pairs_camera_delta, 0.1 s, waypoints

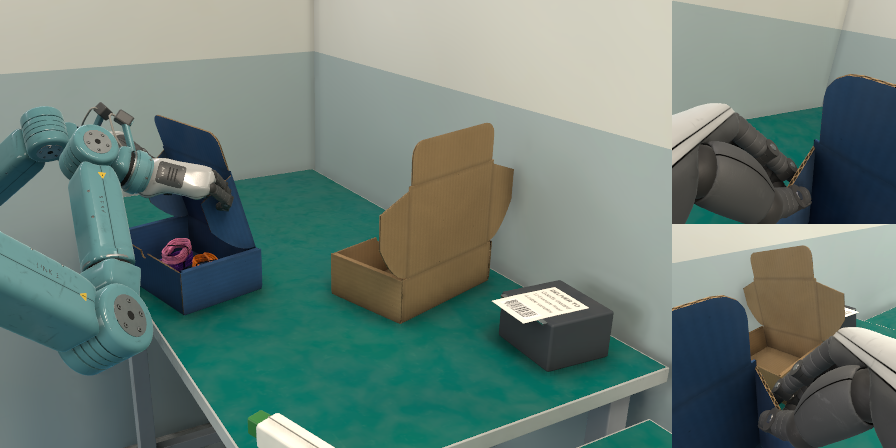R -192 -41 1242, 32 33 89, 93 7 -36, 1, tips 18 41 124, 22 60 128, 4 53 124. L -328 -97 1391, 75 51 42, 22 40 -89, 0, tips 19 -39 124, 22 -57 128, 5 -51 124. Base. Camera 1374, 0 -94 -35

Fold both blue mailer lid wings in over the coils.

R: position x=-8 y=+7 z=+6 rotation rx=+0.0 ry=-0.9 rz=-0.4 grip=-1 thumb thumb_x=-6 thumb_y=+8 thumb_z=-3 index index_x=-2 index_y=-17 index_z=-5 middle middle_x=+0 middle_y=-1 middle_z=-1 | L: position x=+7 y=+12 z=-10 rotation rx=-0.5 ry=+0.4 rz=+0.3 grip=+1 thumb thumb_x=-3 thumb_y=-11 thumb_z=-4 index index_x=-2 index_y=+18 index_z=-6 middle middle_x=+0 middle_y=+1 middle_z=-1 | base forward=+0 left=+0 turn_left=+0.0
